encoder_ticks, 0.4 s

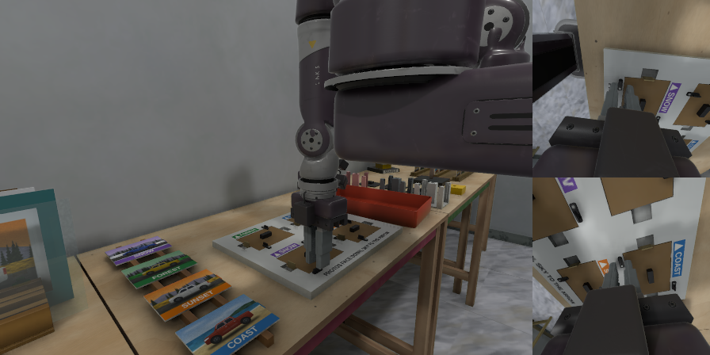R joints -15 50 29 101 -16 0 -55, 367 -108 42, -1 0 -100, 100 -8 -1, 15. L joints -34 8 92 81 53 0 66, 231 73 42, -1 0 -100, 100 -9 -1, 15. Torso joints 766. Base. Camera -60 475 300, 71 -67 -20, -69 -72 -3
1880,2621,2373,3201,1866,2051,1425,15,1662,2135,3093,2965,2646,2052,2801,15,766,0,0,2048

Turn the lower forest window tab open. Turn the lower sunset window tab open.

1857,2542,2454,3274,2027,1976,1489,15,1731,2285,2851,3058,2506,2052,2667,15,766,0,0,2048
